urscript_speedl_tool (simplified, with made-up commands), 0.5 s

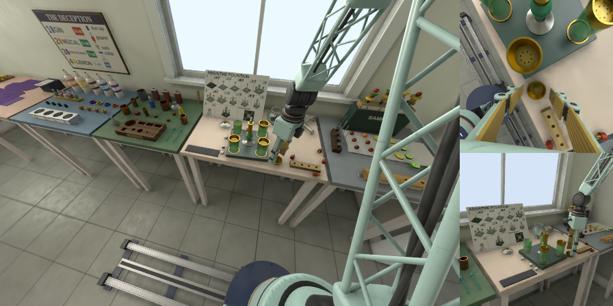R 250 605 519, 0 100 0, 73 0 68, 76. Base. Camera 660, 0 75 66, 100 0 0

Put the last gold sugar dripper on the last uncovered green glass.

speedl(in_tool([0.000, 0.000, 0.033, 0.00, 0.00, 0.00]), a=5)
rq_move(182)
set_base([0.000, 0.000, 0.000])
